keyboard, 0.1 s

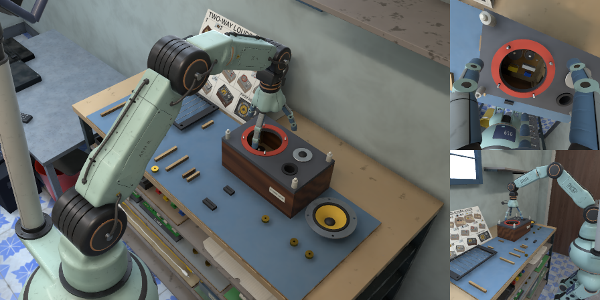R 126 930 1057, 0 100 0, 54 0 -84, 142, tips 0 -82 147, 71 41 147, -71 41 147. Base. Camera 1115, 0 70 72, 100 0 0

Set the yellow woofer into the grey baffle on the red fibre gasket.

> d11 r1 s16
